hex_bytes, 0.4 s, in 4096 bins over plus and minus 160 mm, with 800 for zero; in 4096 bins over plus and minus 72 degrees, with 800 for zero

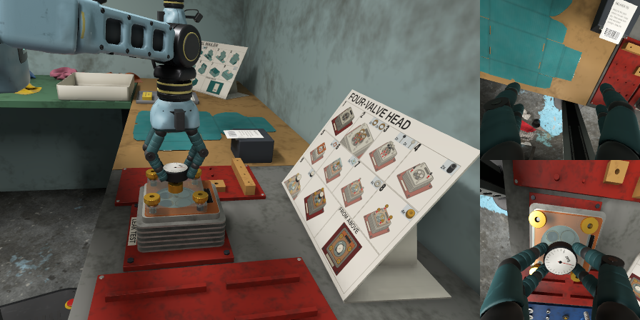R -103 269 587, 0 100 0, 94 0 34, 34, tips 19 -24 132, 19 25 132, -19 26 132, -19 -25 132. L -197 123 1111, 0 100 0, 48 0 -88, 112, tips 19 66 131, 19 -66 131, -19 -66 131, -19 66 131. Base. Camera 1213, 3 38 92, 100 -7 0

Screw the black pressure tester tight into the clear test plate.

8008048077FA7F4DB7DAC8018767D780073F7BE8007357C08008B87BF800800800800800800000800800800800800800800800800800800800800800800
